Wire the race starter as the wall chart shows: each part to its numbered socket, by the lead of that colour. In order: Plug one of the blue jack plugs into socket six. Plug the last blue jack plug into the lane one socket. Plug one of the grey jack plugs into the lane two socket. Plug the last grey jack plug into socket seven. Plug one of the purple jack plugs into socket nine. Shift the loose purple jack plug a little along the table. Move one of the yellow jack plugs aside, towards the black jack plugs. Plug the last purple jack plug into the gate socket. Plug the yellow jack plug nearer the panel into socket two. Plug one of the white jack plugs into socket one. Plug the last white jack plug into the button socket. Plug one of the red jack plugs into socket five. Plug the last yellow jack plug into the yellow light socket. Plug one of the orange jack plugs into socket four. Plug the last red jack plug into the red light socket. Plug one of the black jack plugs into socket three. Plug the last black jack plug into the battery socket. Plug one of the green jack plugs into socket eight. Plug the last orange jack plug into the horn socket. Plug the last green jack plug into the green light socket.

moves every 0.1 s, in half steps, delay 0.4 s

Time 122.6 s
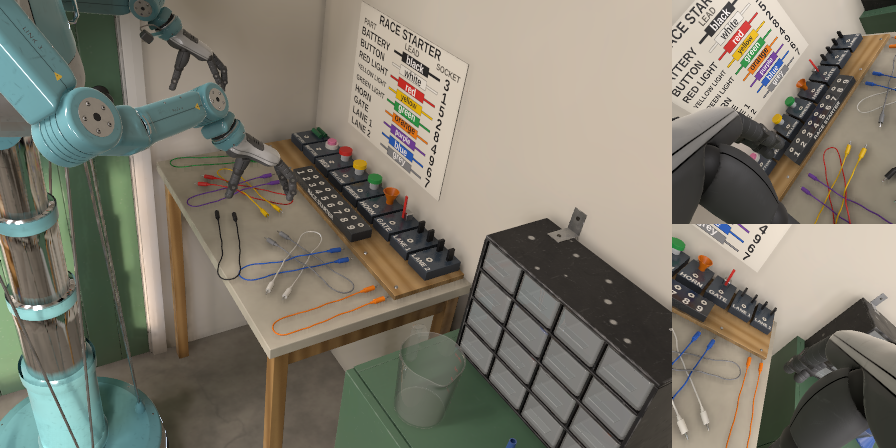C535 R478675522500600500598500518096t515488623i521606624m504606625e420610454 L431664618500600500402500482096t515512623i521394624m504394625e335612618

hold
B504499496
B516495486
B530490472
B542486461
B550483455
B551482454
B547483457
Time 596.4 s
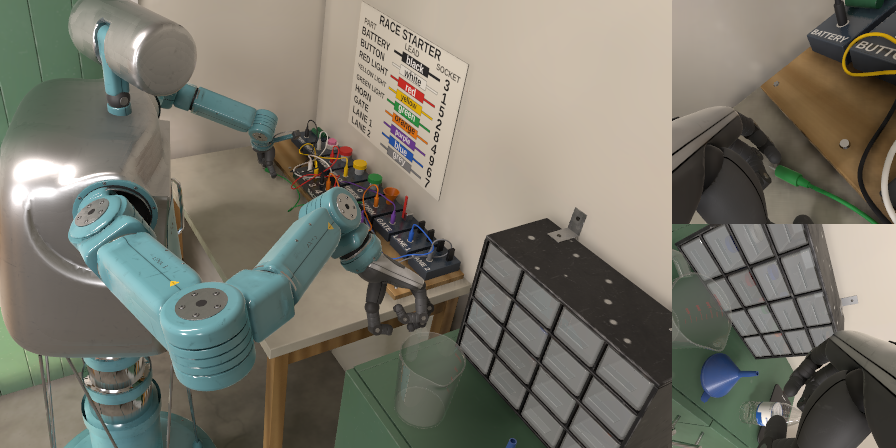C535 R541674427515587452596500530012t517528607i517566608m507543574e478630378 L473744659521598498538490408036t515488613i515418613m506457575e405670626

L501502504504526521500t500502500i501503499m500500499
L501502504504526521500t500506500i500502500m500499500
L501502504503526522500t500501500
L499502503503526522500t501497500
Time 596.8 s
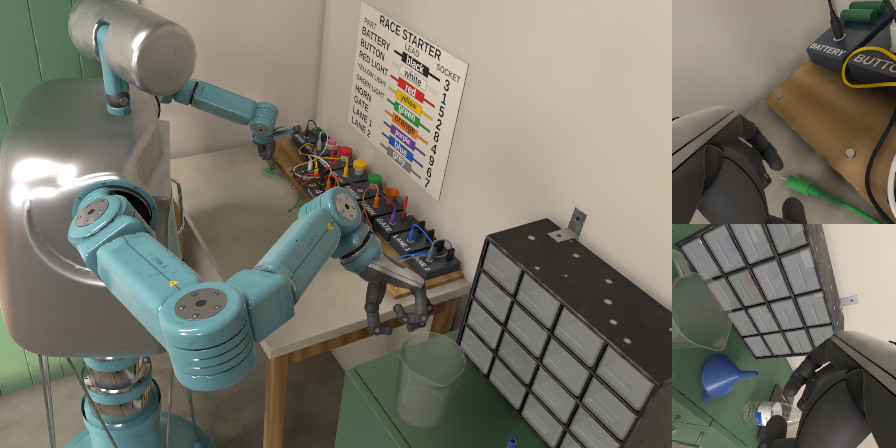C535 R541674427515587452596500530012t517528607i517566608m507543574e478630378 L473740660514599498532493405017t517476606i517431608m506457575e405668627

L501500502504526521500t501495500
L499502503504526521500t500496498i501505498m500500499
L501502504504526521500t500493497i501509496m500500497
L499502503504526521500t500499500i500499500m500501500
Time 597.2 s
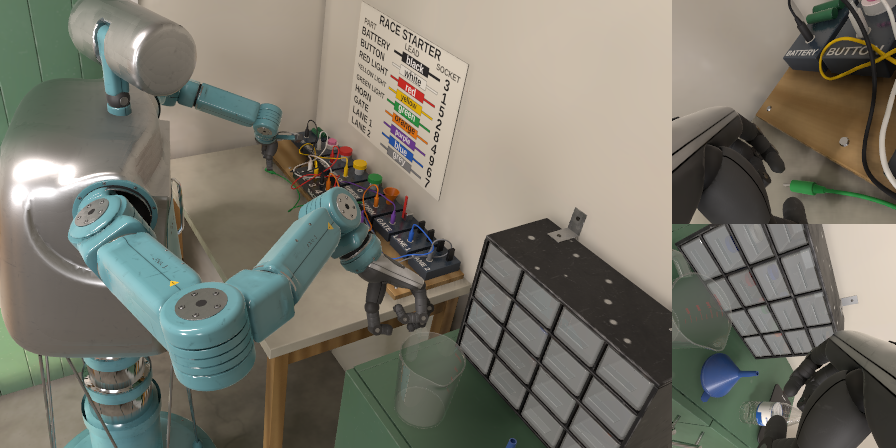C535 R541674427515587452596500530012t517528607i517566608m507543574e478630378 L472741661498600499513499401017t517477607i517434608m506456574e407669627

L501502502504526521500t500502501m500500501
L499502503504526521500
L499502503503526522500
L499502503503524522500
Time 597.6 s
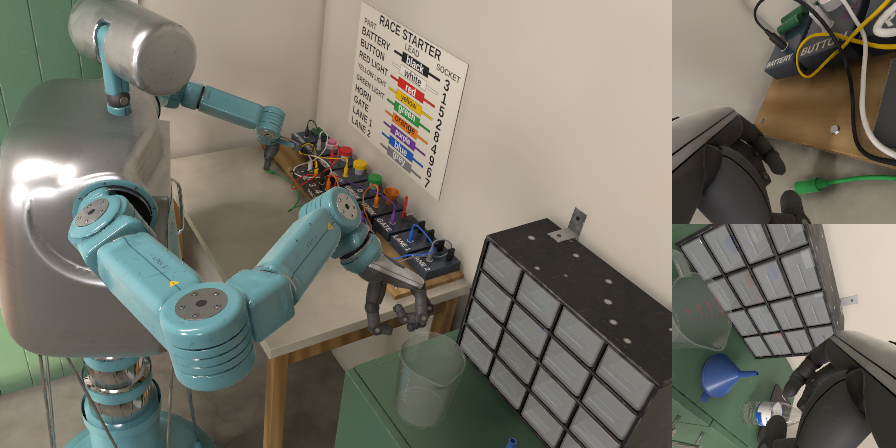C535 R541674427515587452596500530012t517528607i517566608m507543574e478630378 L472741662482598504493502400009t517471605i518438606m506456573e409670626

L499502503504524521500
L501502502503518515500
L500502500501512509500
hold
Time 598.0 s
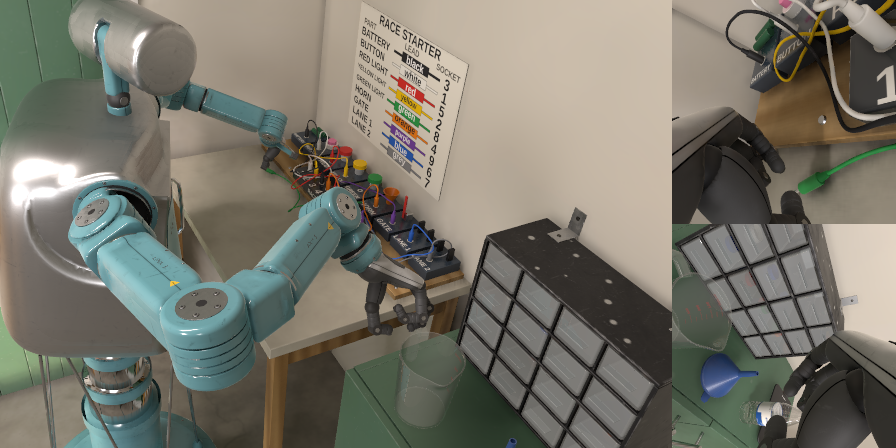C535 R541674427515587452596500530012t517528607i517566608m507543574e478630378 L471741662467594511473502404012t517472606i518434608m506456574e411671626

hold
hold
L502504499500498500500
L502510496501496497500
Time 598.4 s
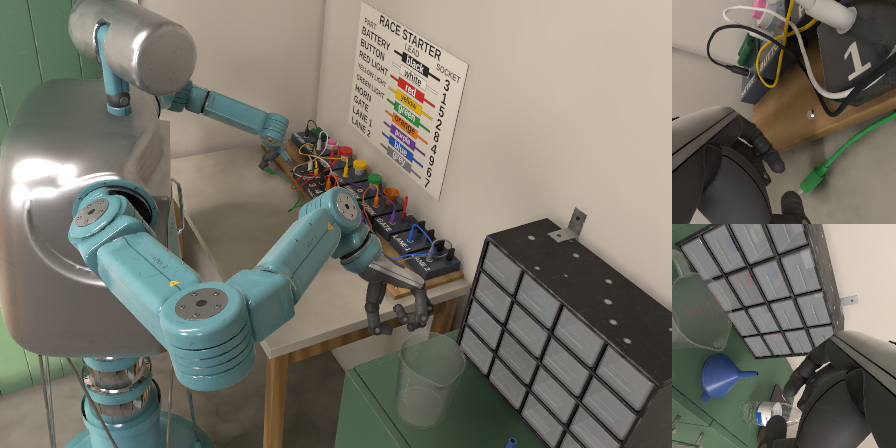C535 R541674427515587452596500530012t517528607i517566608m507543574e478630378 L471741663458589518460500408012t517472606i518434608m506456574e412672626

L503516493499492496500
L503518493497490495500
L502520496
L502520499
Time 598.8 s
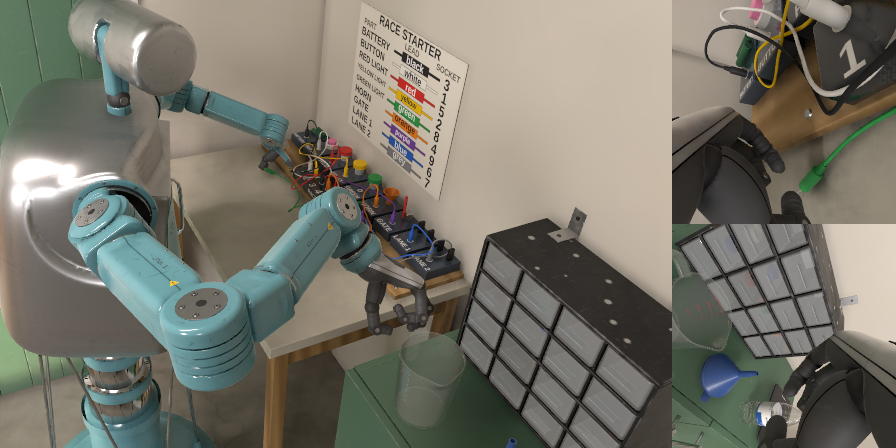C535 R541674427515587452596500530012t517528607i517566608m507543574e478630378 L471742663458589518460500408012t517472606i518434608m506456574e412672626

L500516500
L500510500t500498500i500502500
L500508500i500502499
L500506500t500495498i500504498m500500497
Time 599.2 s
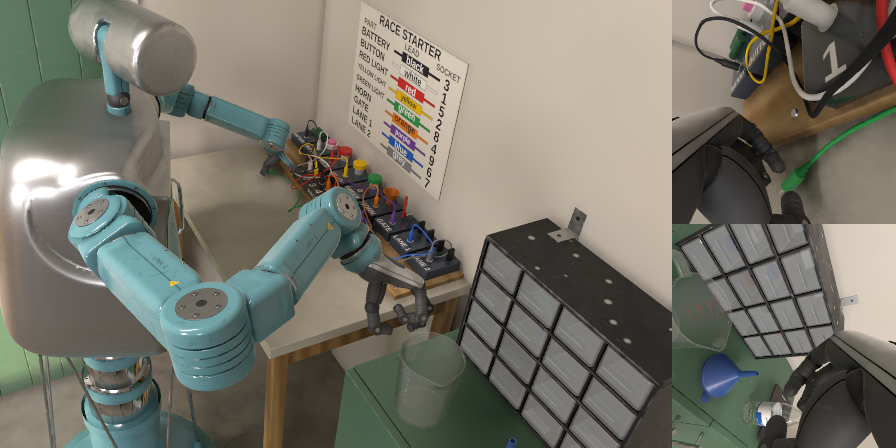C535 R541674427515587452596500530012t517528607i517566608m507543574e478630378 L471746662460590515465499406012t517472606i518434608m506456574e413675624

L501504502t500493497i501507497
L502504503500500500500t501492497i501507497m500500497
Lt501494498i501506498m500500497
Lt501495499i501505499m500500497
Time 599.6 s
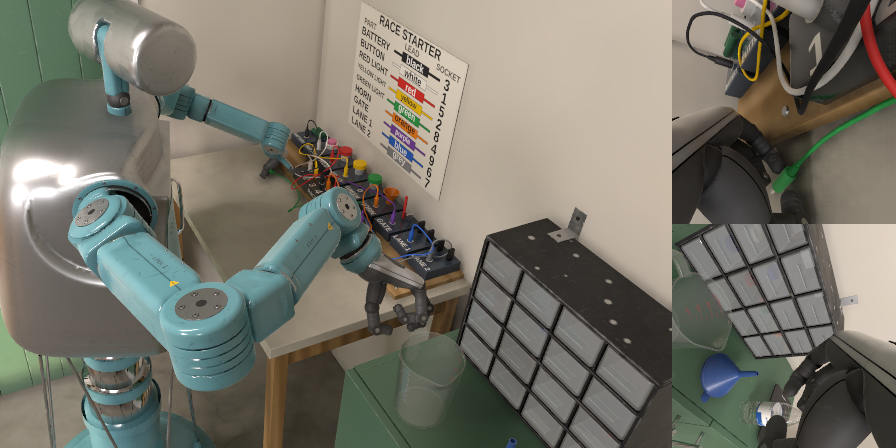C535 R541674427515587452596500530012t517528607i517566608m507543574e478630378 L471748662460590515465500406010t517471606i518436607m506456574e414676624

Lm500500497
Lt500494498i501506498m500500497
Lt500493498i501507498m500500497
L500502500m500500497
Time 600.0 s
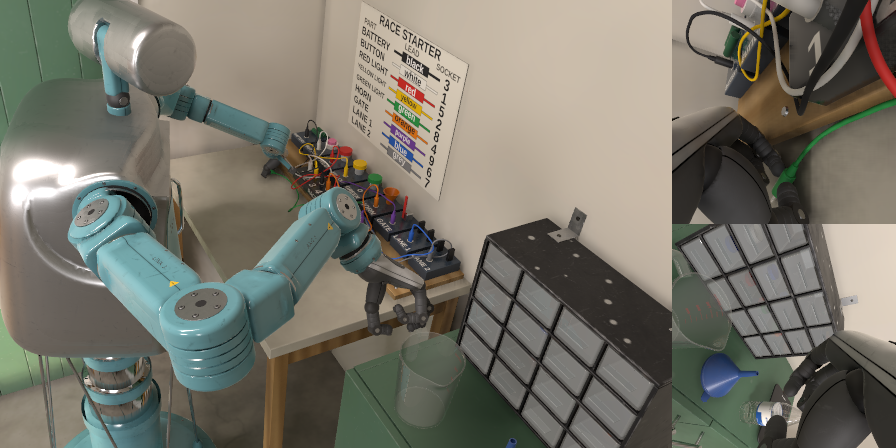C535 R541674427515587452596500530012t517528607i517566608m507543574e478630378 L471748662460590515465500406001t518465604i519441605m507456569e414676624

L499496498t501493497i502508497m500500497
L498488497t501492497m500499498
L495478492500496500500t501493497i501507496
L494472483500490500500t501496499i500504498m500499499
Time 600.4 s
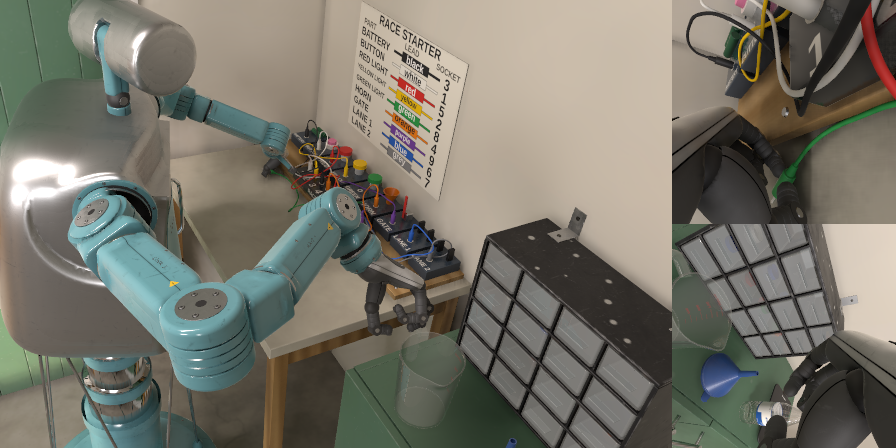C535 R541674427515587452596500530012t517528607i517566608m507543574e478630378 L472748662460591515465500406000t518464605i518441607m507456566e414676624

L490480470501480502500t500498499
L485492459499470503500
L484498453499466503500t500497499e516512495
L485498455499466503500t500495498i500505497
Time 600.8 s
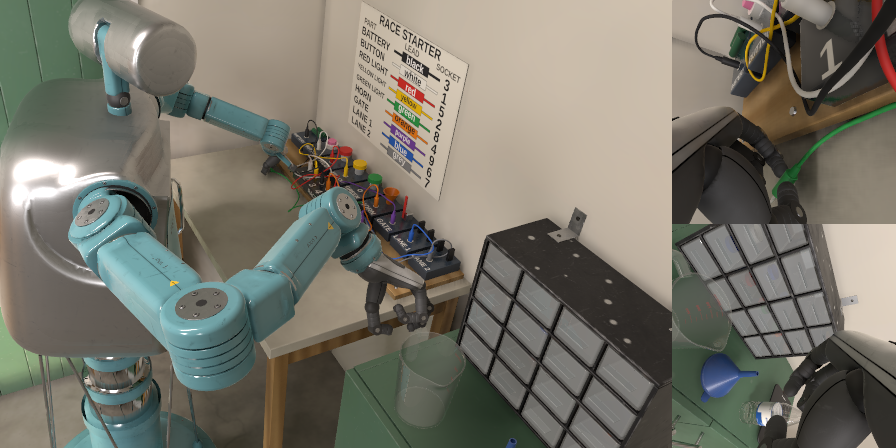C535 R541674427515587452596500530012t517528607i517566608m507543574e478630378 L471745661460591514467500406000t518464605i519442607m507455563e413675624

L483498456499466503500
L482500454499464503500t500493497i501506497
L482500454499464503500t501492496i502507496
L485500455501466502500t501491496i502508496
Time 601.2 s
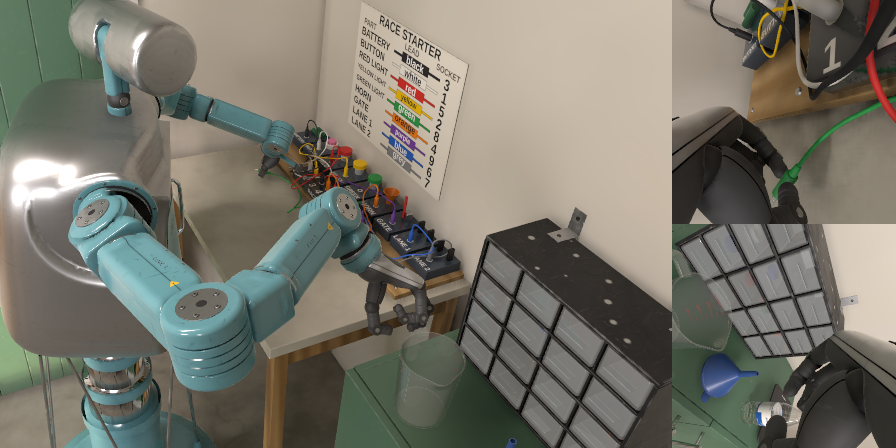C535 R541674427515587452596500530012t517528607i517566608m507543574e478630378 L468743652457590505488500401001t518464606i519442607m507455563e415676624

L484500453499466503500e515500497
L484500453498466501500t500495498i500506497e521472510
L485498455498466501500t500496498i500505497e524458515
L486498452499466503500t500495497i500506496e527464511
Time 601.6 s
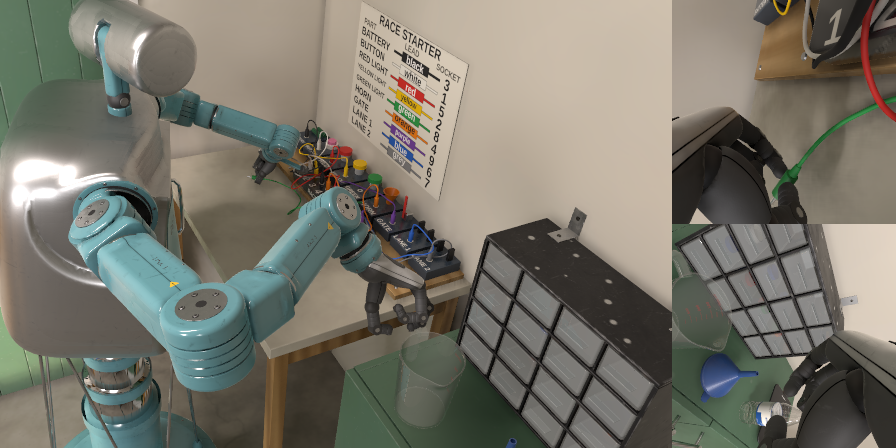C535 R541674427515587452596500530012t517528607i517566608m507543574e478630378 L464743641456590494514500401001t518464606i519442607m507455563e417680622

L491500449499464503500t500494497i501507496e526474507
L496502446500464500500t501492496e525482503
L497502444500464500500i502508495e521490499
L498502442497466499500e517496496
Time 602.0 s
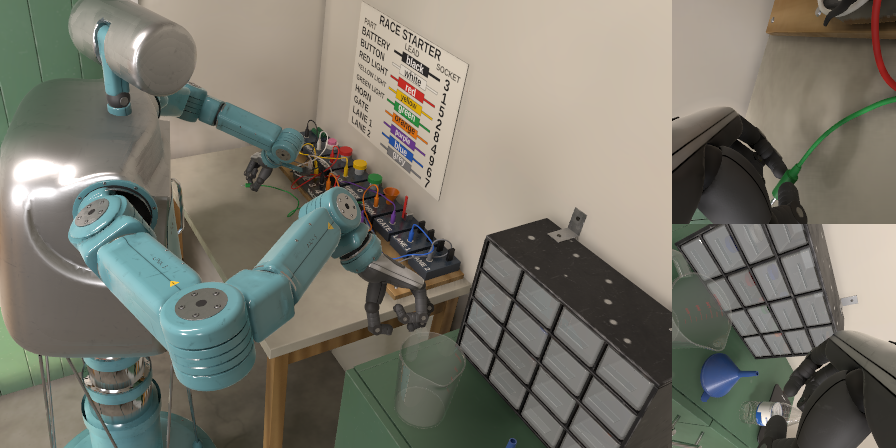C535 R541674427515587452596500530012t517528607i517566608m507543574e478630378 L461743630458589483538500408001t518464606i518442608m507455563e421676623

L498504442497466499500t501491495i502509495e514502496
L499504443498466501500e512500497
L496502443500466500500e513496498
L497504444500466500500e512492500
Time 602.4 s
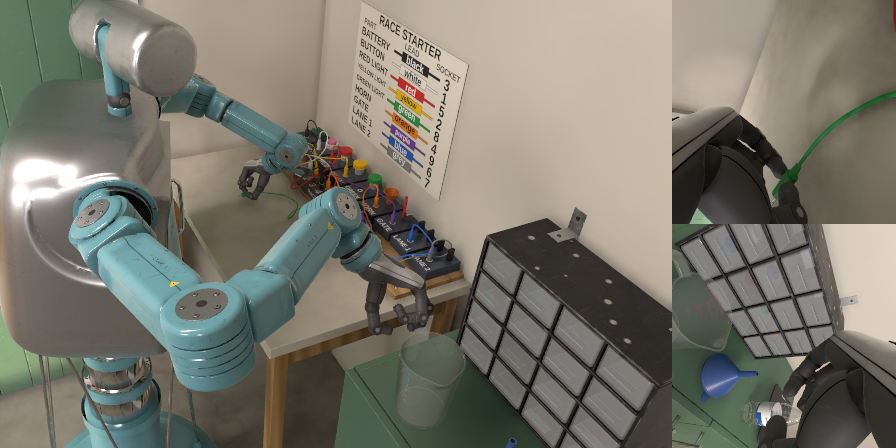C535 R541673427515587452596500530012t517528607i517566608m507543574e478630378 L460743618464589473561501421001t518464606i519442607m507455563e427672623

L499512451498474501500e515494497
L501520461498486501500e516500495
L500518474500494500500t500492496i501507496e510504493
L500514486t500495498i500505498
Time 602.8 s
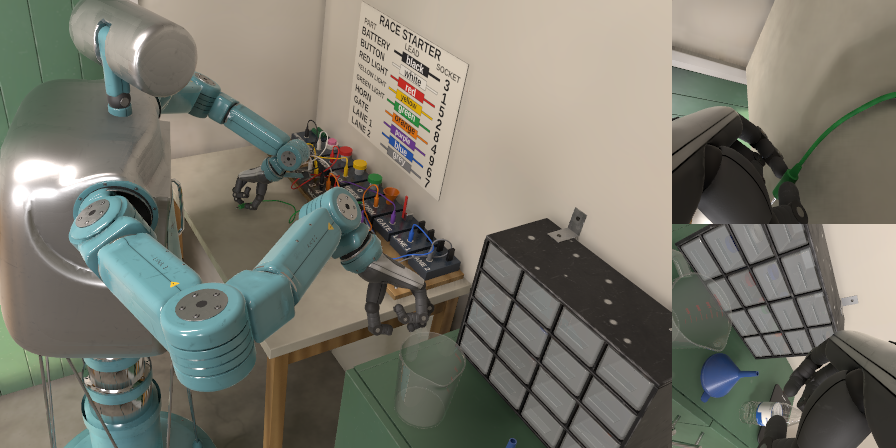C535 R541674427515587452596500530012t517528607i517566608m507543574e478630378 L459743605472589465579501439001t518464606i519442607m507455563e429672623

Lt500498499i500502499
L499504498t500501500i500499500
Lt500502500
Lt500503500i500498500
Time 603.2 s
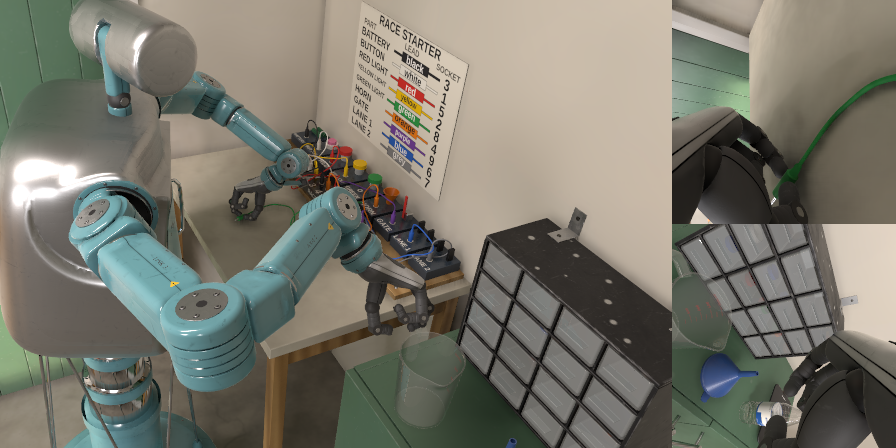C535 R541674427515587452596500530012t517528607i517566608m507543574e478630378 L459747598475589462585501447001t518464606i519442607m507455563e432672622

L500500500t500503501i500497500
Lt500506502i500494500m500501502
Lt500505501i499494500m500501506
Lt500504501
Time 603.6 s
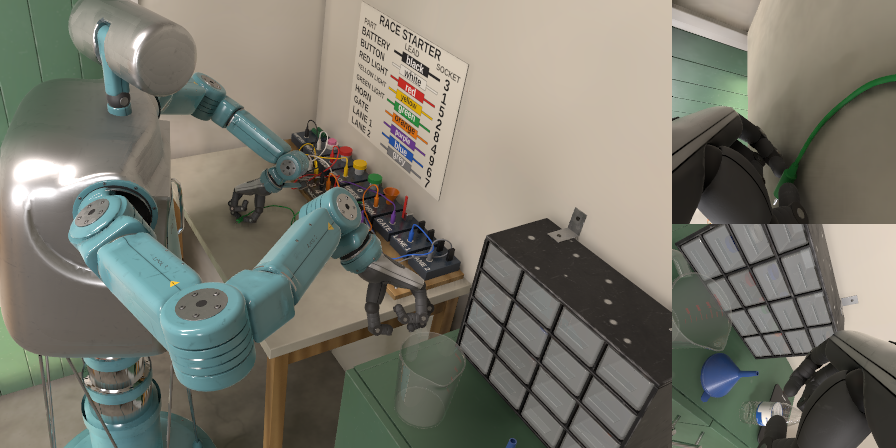C535 R541674427515587452596500530012t517528607i517566608m507543574e478630378 L459748597475589462585501447003t518466606i519441607m507455563e433672621

Lt499503500m500500506
L501498502m500500506
L502486503
L505472508t500500499m500500503
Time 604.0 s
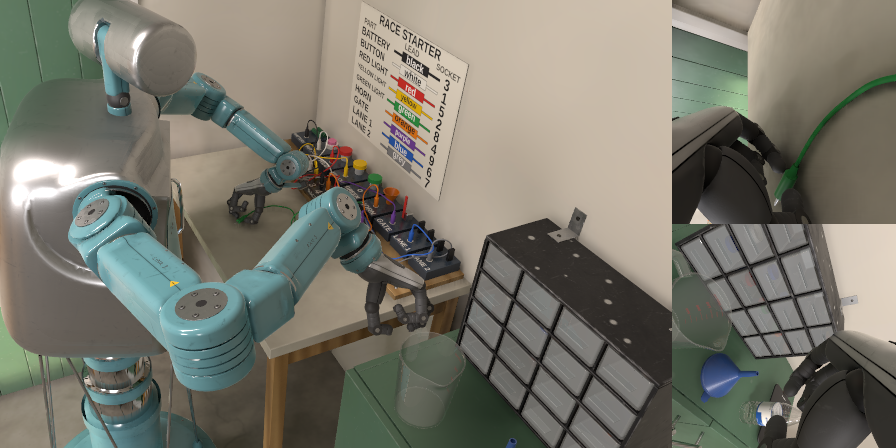C535 R541674427515587452596500530012t517528607i517566608m507543574e478630378 L459748597475589462585501447011t518471607i518435607m507456567e433672621

L508456512e500470512
L509448513t500499500e504458514
L508456512e500464512
L505470508e502478506
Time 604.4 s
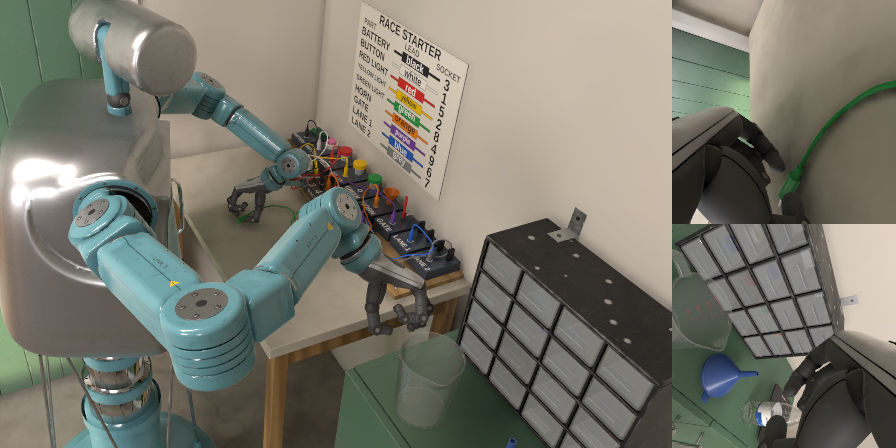C535 R541674427515587452596500530012t517528607i517566608m507543574e478630378 L460745598475589462585501447013t517473607i518434607m507456573e433672622

L502486503e502488503
L500496500
hold
hold
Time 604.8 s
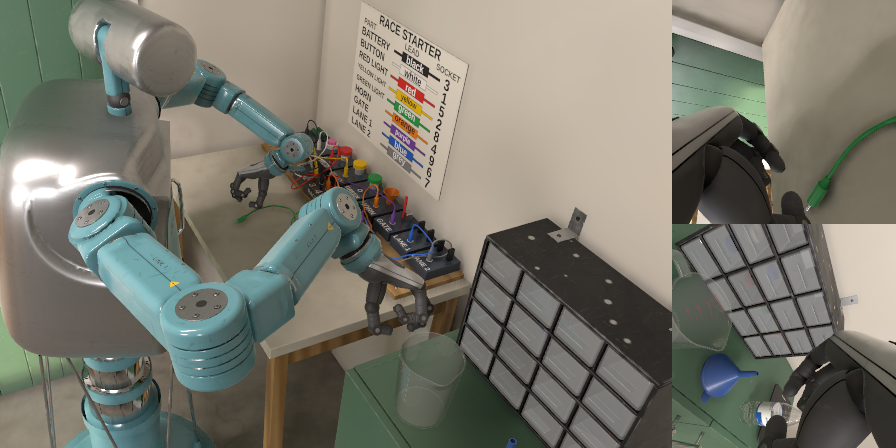C535 R541674427515587452596500530012t517528607i517566608m507543574e478630378 L461736600476589462585500447013t517472607i518434607m507456574e433665624

L501498502496508498500
L501494502493518493500e496482505
L502490503489534486500
L502486503485548481500
L505488504482554476500
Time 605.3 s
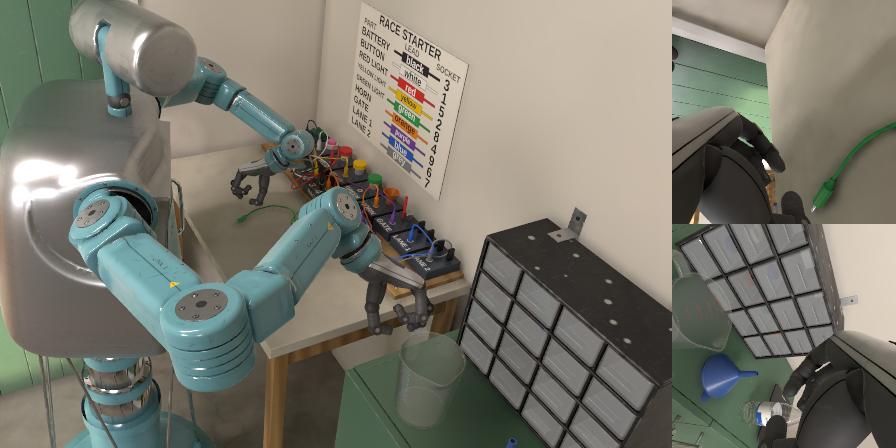C535 R541674427515587452596500530012t517528607i517566608m507543574e478630378 L462735600475589462585501447012t517472607i518434607m507456574e433663624

L505488504481558474500
L503490505481558474500
L503492505480558477500
L503494505480558477500
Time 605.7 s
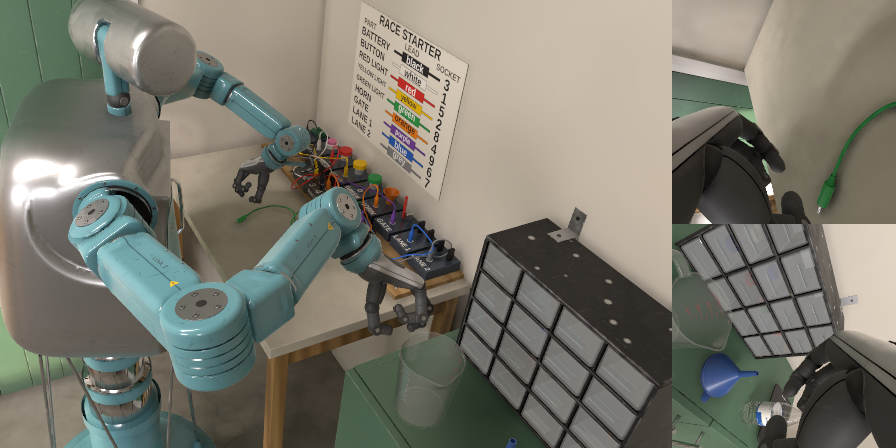C535 R541674427515587452596500530012t517528607i517566608m507543574e478630378 L462733601474588461569488429012t517472607i518434607m507456574e430660626

L503496505481556474500
L503496505480556473500
L503498505478556474500
L503500505478556474500
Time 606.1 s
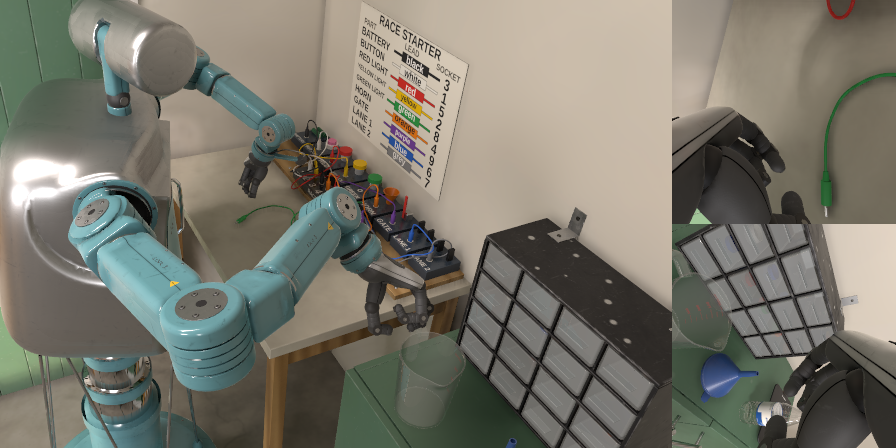C535 R541674427515587452596500530012t517528607i517566608m507543574e478630378 L463731602473587459529467410012t517472607i518434607m507456574e421656629

L503502505478556474500
L502504506480556473500
L502506506480556473500
L503510505477556472500
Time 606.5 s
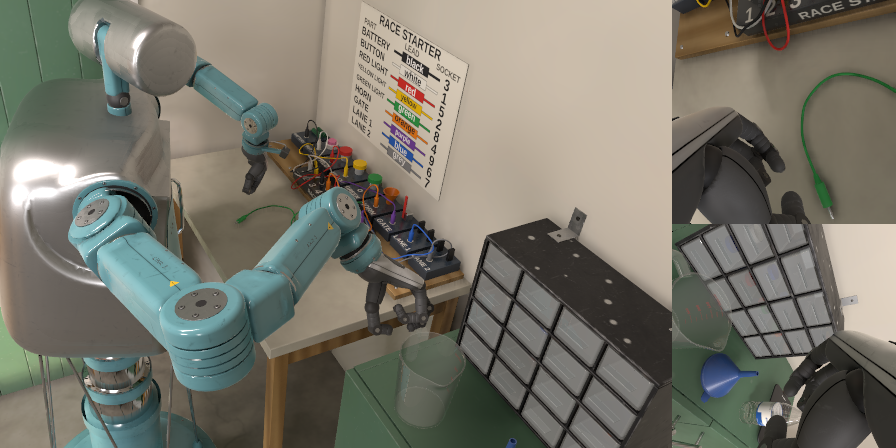C535 R541674427515587452596500530012t517528607i517566608m507543574e478630378 L464730603472586457482452414012t517472607i518434607m507456574e409652631

L503510505477556472500
L502512506477556472500
L503514505477556472500
L504516507477556472500
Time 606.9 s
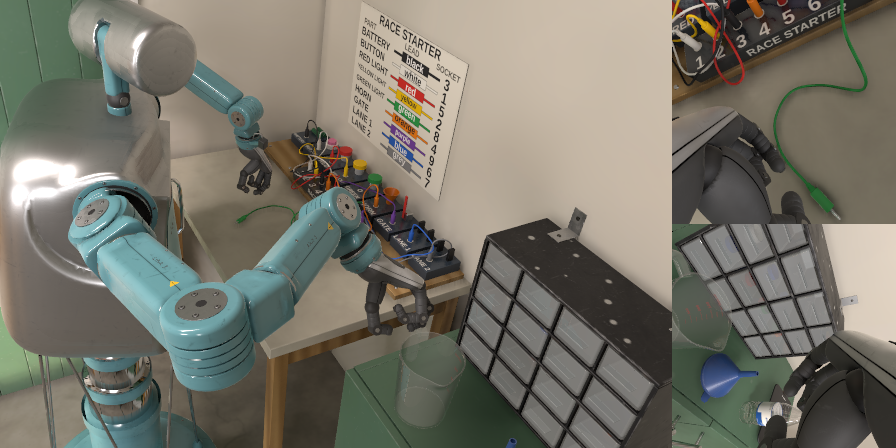C535 R541674427515587452596500530012t517528607i517566608m507543574e478630378 L464731604471585456440448439012t517472607i518434607m507456574e399647630

L504518507479556471500
L503518505478554469500
L503518505476554470500
L502520503477552472500
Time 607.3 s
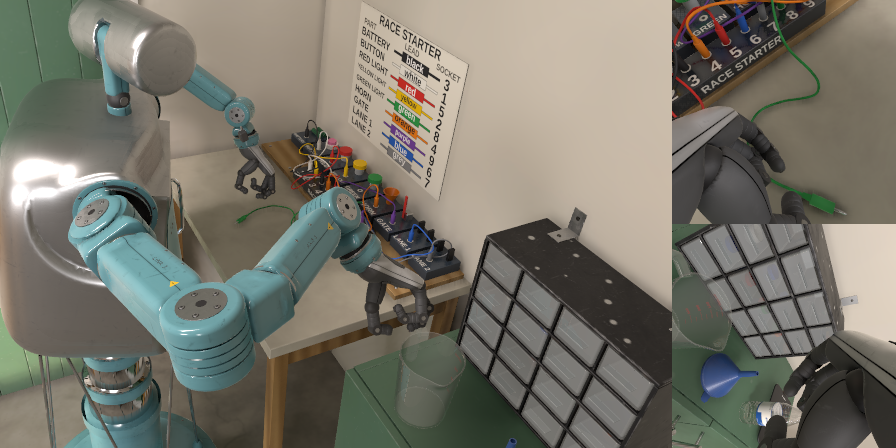C535 R541674427515587452596500530012t517528607i517566608m507543574e478630378 L465733605469583454412456479012t517472607i518434607m507456574e396646630

L504520502481546474500
L504516502487534480500
L501510502492520488500
L500504500497510495500
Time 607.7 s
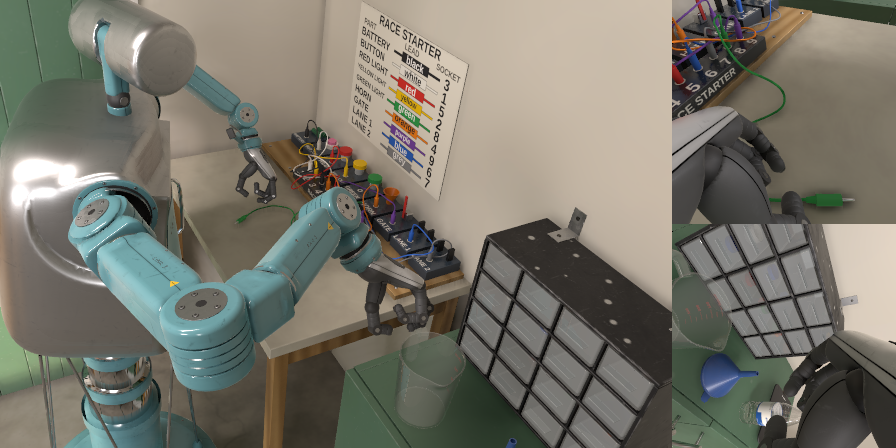C535 R541674427515587452596500530012t517528607i517566608m507543574e478630378 L466737606468582452406477523012t517472607i518434607m507456574e402651630

hold
hold
hold
L495502492497500499500
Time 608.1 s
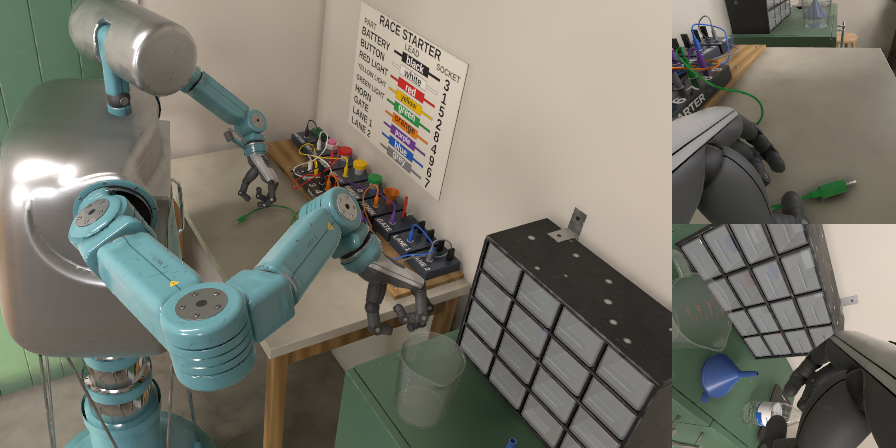C535 R541674427515587452596500530012t517528607i517566608m507543574e478630378 L466740607468581452413494548012t517472607i518434607m507456574e409657630

L489506483497502499500
L484512475496506498500
L482516469495508496500e503502501
L482522469495506496500e507504500
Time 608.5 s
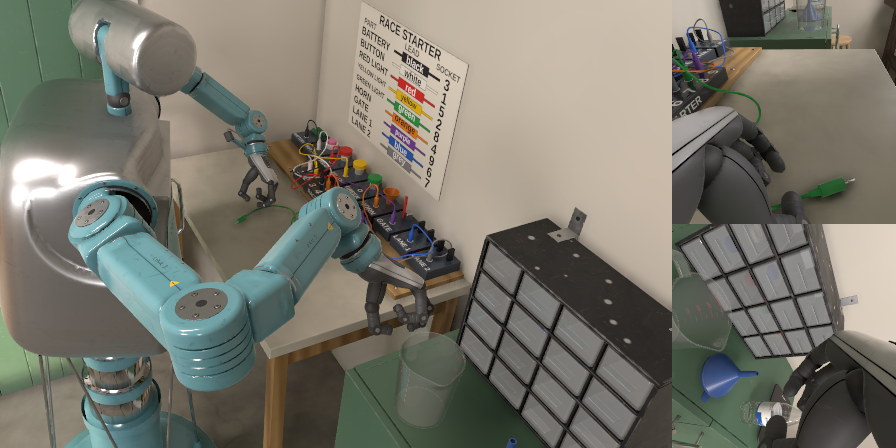C535 R541674427515587452596500530012t517528607i517566608m507543574e478630378 L466741606468581452413495550012t517472607i518434607m507456574e409657630

L486524475496504498500
L489522483
L495518492
L499514498
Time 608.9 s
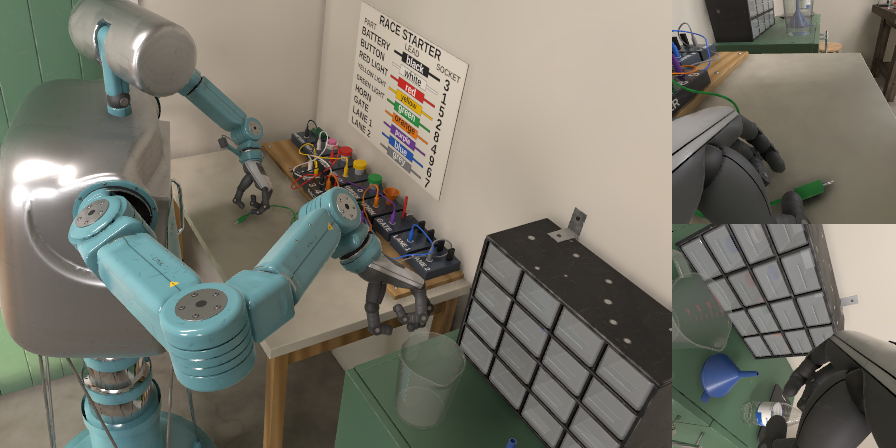C535 R541674427515587452596500530012t517528607i517566608m507543574e478630378 L463743601467581450415499553012t517472607i518434607m507456574e409657630

L501512502
hold
Li499500501
hold
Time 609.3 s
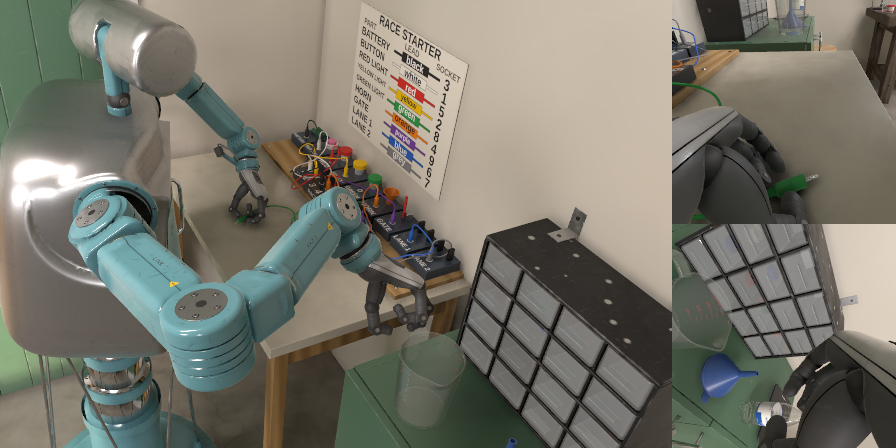C535 R541674427515587452596500530012t517528607i517566608m507543574e478630378 L461748597467580450416500554012t517472607i518434607m507456574e410659630

hold
hold
L498502501t498499500
L498500501t499497500i500502501
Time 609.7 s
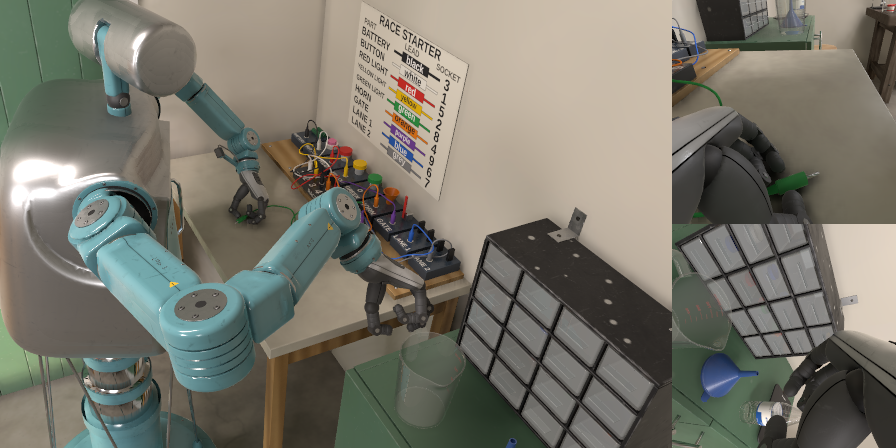C535 R541674427515587452596500530012t517528607i517566608m507543574e478630378 L461748598467580450416500554012t518472606i518434607m507456574e411660629

L500500500t500495500i501505500
L500500500
Li500505500
Lt500498500i500505500
Li501505500
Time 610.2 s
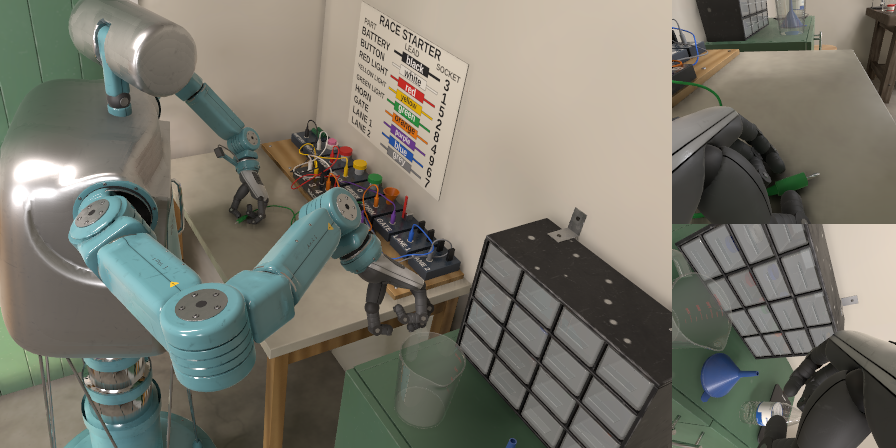C535 R541674427515587452596500530012t517528607i517566608m507543574e478630378 L461748598468580450416500554010t517471607i518435608m507456574e410660629

Lt500498500i501505500
Lt500501499i500501499
Lt500498498i500503498m500500499
Lt501494496i501506496m500500497
